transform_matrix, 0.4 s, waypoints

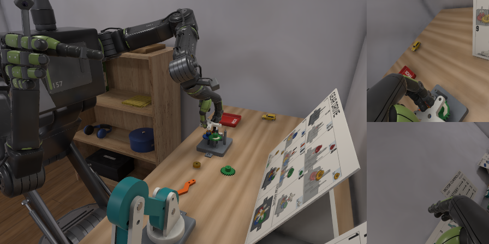R 538 -247 428, 95 32 -2, 31 -92 23, 96, tips 15 -12 123, 21 106 124, 4 106 125, -13 107 122, -28 104 102. L 515 217 128, 1 1 -100, -22 -98 -1, 30, tips 15 -24 124, 24 -69 125, 6 -69 125, -10 -42 56, -22 -42 51. Base. Camera 878 -458 491, -52 74 -43, 82 57 -1
right matrix: -0.053 0.315 0.948 0.538 0.227 -0.920 0.319 -0.247 0.972 0.232 -0.023 0.428; gripper: 0.096; thumb: 0.015 -0.012 0.123; index: 0.021 0.106 0.124; middle: 0.004 0.106 0.125; ring: -0.013 0.107 0.122; little: -0.028 0.104 0.102
left matrix: 0.976 -0.217 0.007 0.515 -0.217 -0.976 0.009 0.217 0.005 -0.011 -1.000 0.128; gripper: 0.030; thumb: 0.015 -0.024 0.124; index: 0.024 -0.069 0.125; middle: 0.006 -0.069 0.125; ring: -0.010 -0.042 0.056; little: -0.022 -0.042 0.051
base: 0.000 0.000 0.000

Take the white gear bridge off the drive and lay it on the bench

right matrix: -0.054 0.315 0.947 0.538 0.226 -0.920 0.319 -0.249 0.973 0.232 -0.022 0.428
left matrix: 0.976 -0.217 0.015 0.522 -0.217 -0.976 0.011 0.134 0.012 -0.014 -1.000 0.093; gripper: 0.015; thumb: 0.017 -0.032 0.122; index: 0.024 -0.064 0.124; middle: 0.006 -0.064 0.123; little: -0.021 -0.042 0.051
